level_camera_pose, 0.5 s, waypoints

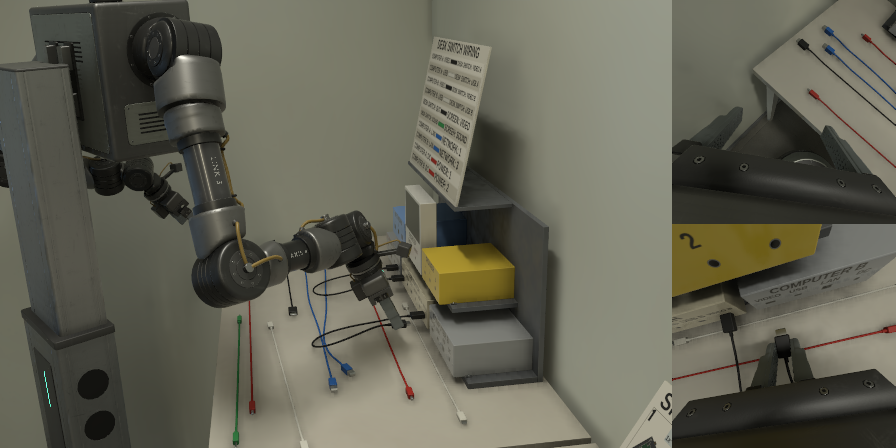R 91 620 1346, 42 90 3, 8 -1 -100, 19. L -412 558 1873, 49 79 38, 62 0 -79, 110. Base. Camera 1486, -1 29 96, 100 5 0
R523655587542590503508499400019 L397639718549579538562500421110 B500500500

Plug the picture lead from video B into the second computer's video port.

R532660589542591505511500401000
